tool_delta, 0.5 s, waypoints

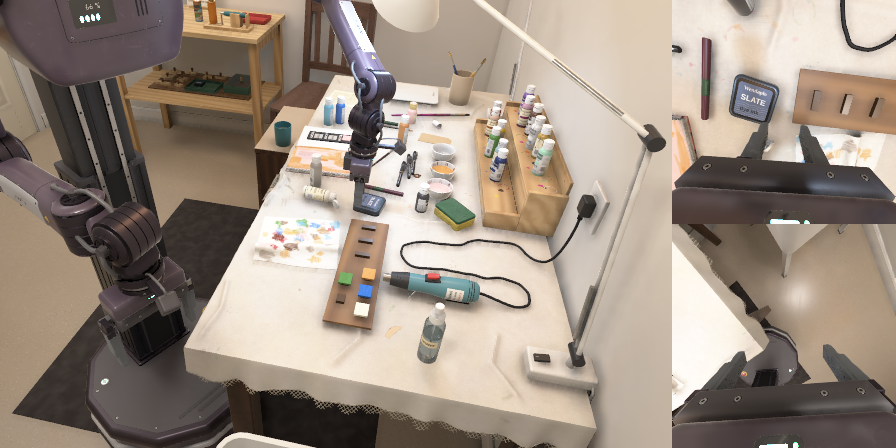R -257 604 472, 0 100 0, -66 0 -75, 110. L 91 670 983, 0 100 -1, -17 -1 -99, 44. Base. Camera 1491, 3 61 79, 100 -5 0

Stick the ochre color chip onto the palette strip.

R500500500 L546692509499500502500 B500500500
